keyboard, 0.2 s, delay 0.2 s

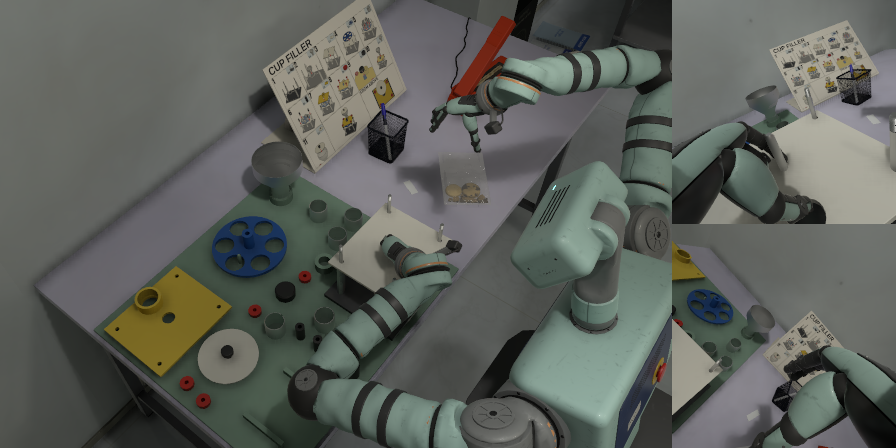R 224 897 945, 0 100 0, -79 0 62, 81, tips 13 -10 103, 18 89 104, 3 90 105. L 122 1103 813, 20 88 43, 76 14 -64, 28, tips 12 -13 104, 12 -69 105, 5 -38 53. Base. Camera 1993, -1 78 63, 100 1 0

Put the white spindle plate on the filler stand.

L> f2 x7 thumb -2 18 4 index -2 -18 3
